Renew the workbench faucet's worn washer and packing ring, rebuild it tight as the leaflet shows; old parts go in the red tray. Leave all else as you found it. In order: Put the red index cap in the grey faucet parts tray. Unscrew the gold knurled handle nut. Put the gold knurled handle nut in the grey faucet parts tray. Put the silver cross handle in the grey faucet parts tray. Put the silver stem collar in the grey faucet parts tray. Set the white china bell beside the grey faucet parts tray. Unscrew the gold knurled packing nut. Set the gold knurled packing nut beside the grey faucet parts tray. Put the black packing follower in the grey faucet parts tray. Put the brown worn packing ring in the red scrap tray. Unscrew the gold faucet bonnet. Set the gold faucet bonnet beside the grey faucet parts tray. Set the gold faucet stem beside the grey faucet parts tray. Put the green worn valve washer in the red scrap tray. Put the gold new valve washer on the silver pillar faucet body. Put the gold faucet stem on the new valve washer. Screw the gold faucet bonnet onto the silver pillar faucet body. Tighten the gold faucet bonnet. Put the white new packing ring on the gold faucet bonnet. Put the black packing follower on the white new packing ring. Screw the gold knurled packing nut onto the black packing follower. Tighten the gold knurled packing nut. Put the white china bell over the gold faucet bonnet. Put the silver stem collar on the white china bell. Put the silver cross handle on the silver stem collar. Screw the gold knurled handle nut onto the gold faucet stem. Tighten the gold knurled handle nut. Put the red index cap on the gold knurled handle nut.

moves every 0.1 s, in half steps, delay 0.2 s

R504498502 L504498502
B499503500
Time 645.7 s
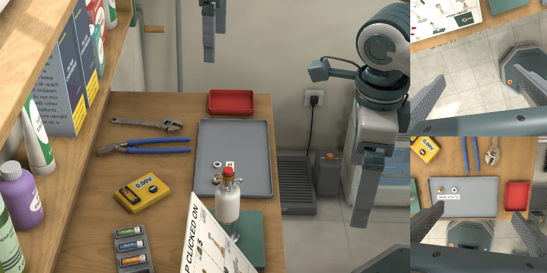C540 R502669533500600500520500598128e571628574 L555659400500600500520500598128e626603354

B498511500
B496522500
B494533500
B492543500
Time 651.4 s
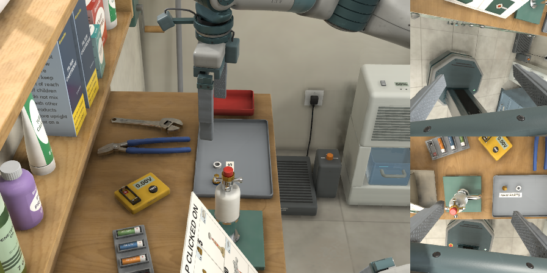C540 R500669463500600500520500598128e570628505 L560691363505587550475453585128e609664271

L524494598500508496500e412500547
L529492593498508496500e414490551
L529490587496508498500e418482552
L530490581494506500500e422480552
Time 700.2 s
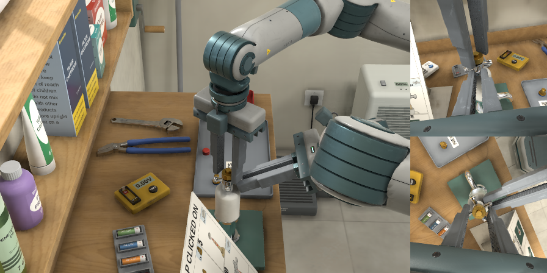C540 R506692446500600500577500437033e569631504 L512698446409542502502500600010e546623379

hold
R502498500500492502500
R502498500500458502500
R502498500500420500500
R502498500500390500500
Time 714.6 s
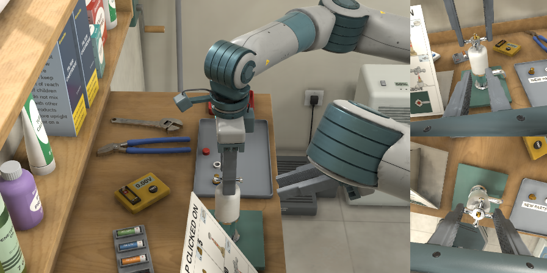C540 R506696446500600500497500600057e566641505 L532700444409542504504500600026e547625389

R508438527
R509456557
R513478587500502500500
R515502614500504500500e522502596
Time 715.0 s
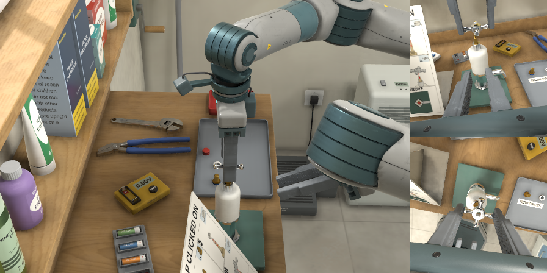C540 R507688448500600500497500600057e567636506 L532700444409542504504500600026e547625389

R518522626500506500500
R520538630500506500500
R520548630500506500500
R520556628500506498500
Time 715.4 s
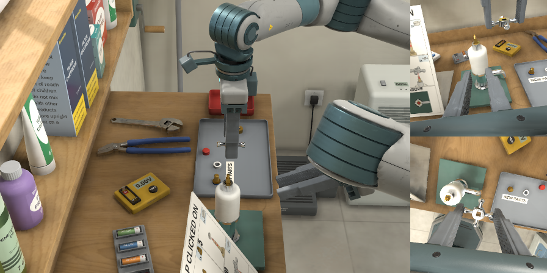C540 R509688466499600500499500600057e571636519 L532700445409542504504500600026e547625389

R518562624500506498500
R518568622500506498500
R519572618500506500500
R517578616500508500500
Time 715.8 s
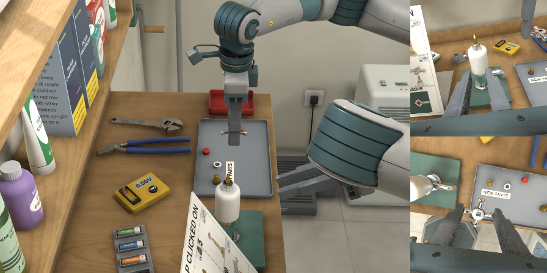C540 R511697486500600500503500600057e576641537 L532700445409542504504500600026e547625389

R517582612500508500500
R516588606
R514594599502506500500
R513600585502506500500
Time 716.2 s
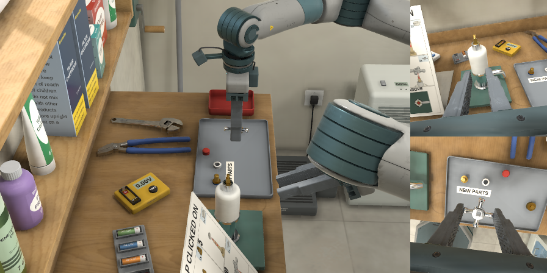C540 R514710504500600500506500600057e583649551 L532700445409542504504500600026e547625389

R512600569e525550534
R508588549
R506570529
R503542512
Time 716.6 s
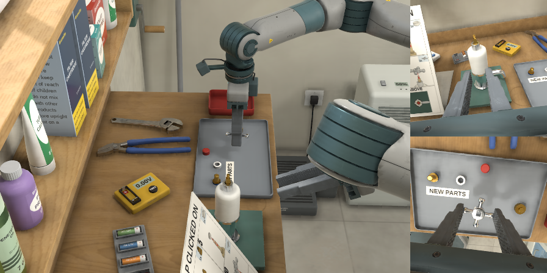C540 R515727518500600500509500600057e589658559 L532700445409542504504500600026e547625389

R504522504
hold
hold
hold
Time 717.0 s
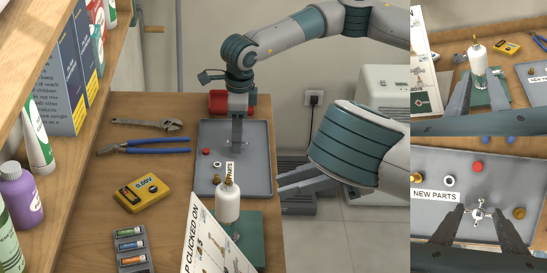C540 R516734521500600500509500600057e591662561 L532700445409542504504500600026e547625388

hold
hold
hold
R500496494
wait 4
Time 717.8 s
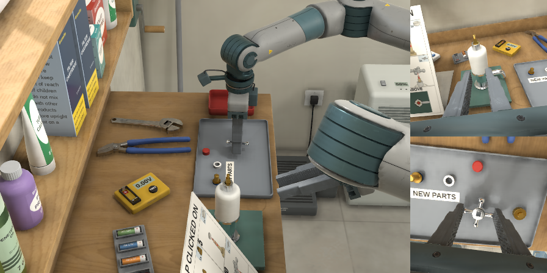C540 R516734521500600500509500600057e591662561 L532700445409542504504500600026e547625389

hold
R502498498
R502502498
R502506498
R502508498
R502510498
R502510498
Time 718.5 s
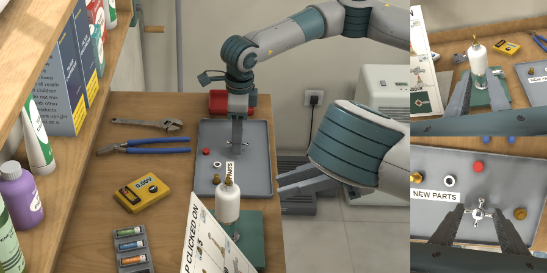C540 R516735521500600500509500600057e590663561 L532700445409542504504500600026e547625389

R502512498
R502512498
R502512496
R500510496
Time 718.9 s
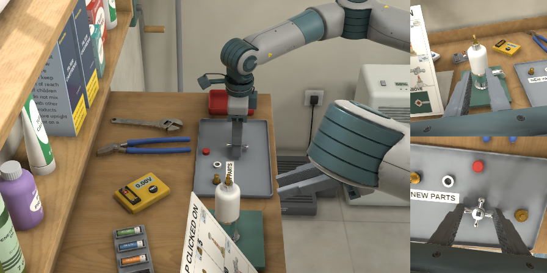C540 R516737521500600500509500600057e590664561 L532700445409542504504500600026e547625389

R500510496
R502508498
R502504498
hold
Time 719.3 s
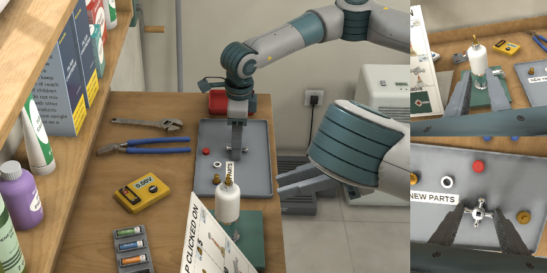C540 R516739521500600500509500600057e590665561 L532700445409542504504500600026e547625389

hold
R502498498500500500513
hold
hold
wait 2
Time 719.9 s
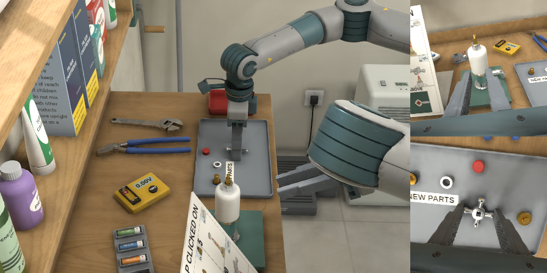C540 R516740521500600500509500600057e590665561 L532700445409542504504500600026e547625389

hold
R502494498
R502472498
R500444496
R499408488
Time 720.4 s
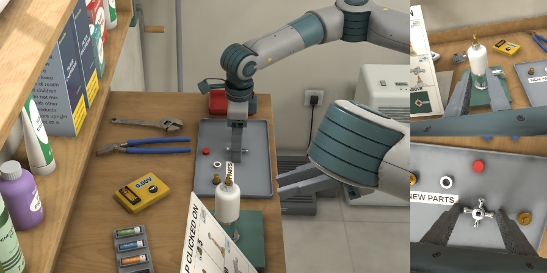C540 R516740521500600500509500600070e590665561 L532700445409542504504500600026e547625389

R500382478
R497370460
R497368442500498500463
R492374421
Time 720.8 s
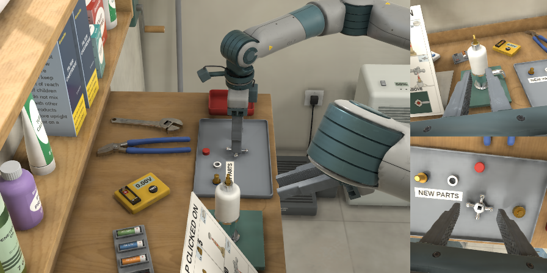C540 R515728519500600500509500600070e590660561 L532700445409542504504500600026e547625389

R491384407
R489396393500498500500e452440424
R489408383500496500500e452444418
R488420375e449450408
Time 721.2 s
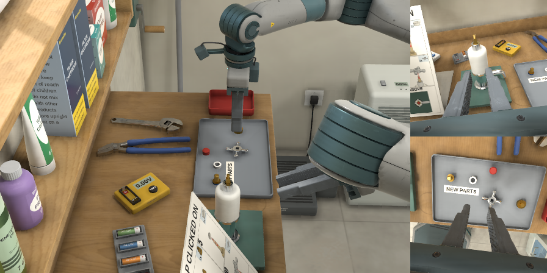C540 R514708509500600500509500600033e586650554 L532700445409542504504500600026e547625389

R486430368e450458400
R485440362500498500500e453462392
R485448358500498500500
R485456356500496500500
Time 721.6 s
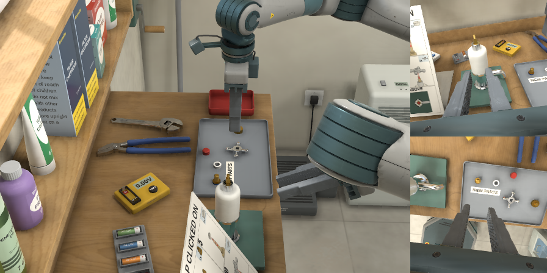C540 R512695490500600500507500600033e579641541 L532700445409542504504500600026e547625389

R486464354
R485474356
R487484365
R489498389
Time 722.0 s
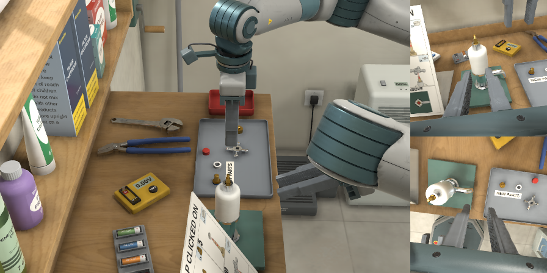C540 R509688468500600500506500600033e572636523 L532700445409542504504500600026e547625389

R493506415
R496508450
R500504476
hold
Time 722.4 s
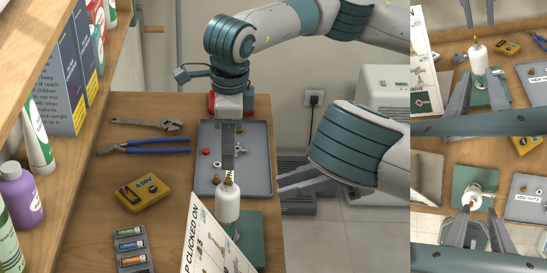C540 R506686449501600500505500600033e568635505 L532700444409542504504500600026e547625389

hold
hold
hold
hold
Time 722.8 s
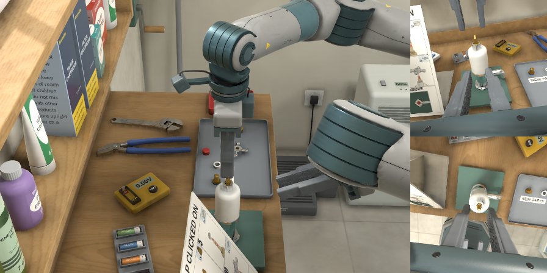C540 R506687445500600500505500600033e567635503 L532700444409542504504500600026e547625389

hold
R504498502
hold
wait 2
R504524500
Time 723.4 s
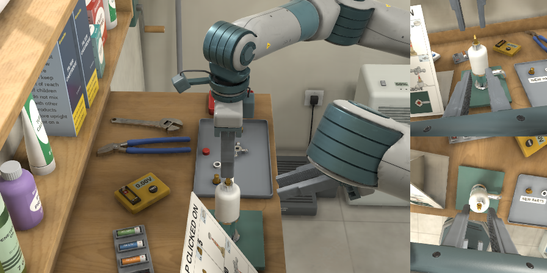C540 R506687446500600500505500600033e567635503 L532700444409542504504500600026e547625389

R504548502
R504568502500498500500
R504568502
R504552500
R504532498
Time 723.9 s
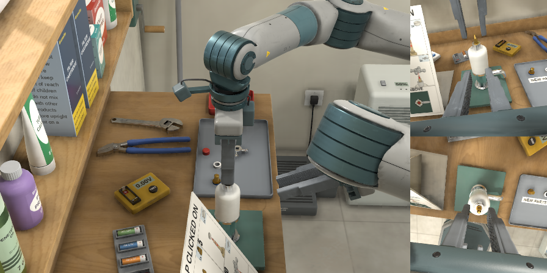C540 R506693446500600500505500600033e567638505 L532700444409542504504500600026e547625389

hold
R502506500
hold
R502500500500500500467
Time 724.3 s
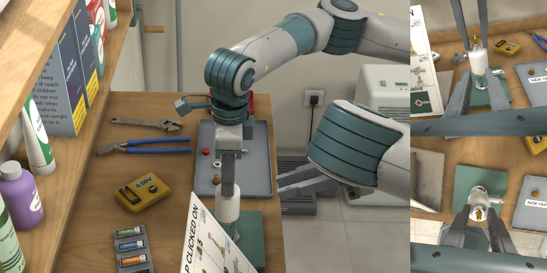C540 R507700446500600500504500600033e566642506 L532700444409542504504500600026e547625389

R502498500
hold
hold
hold
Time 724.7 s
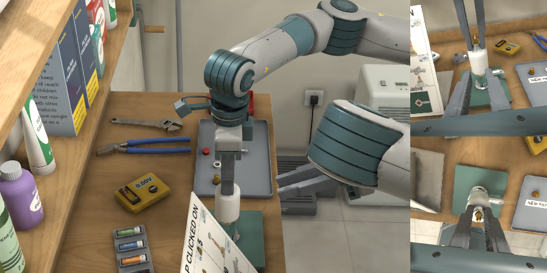C540 R506701446500600500504500600020e566642506 L532700444409542504504500600026e547625389

hold
R502474500
R504450500
R504424502
R509414507
R516424523
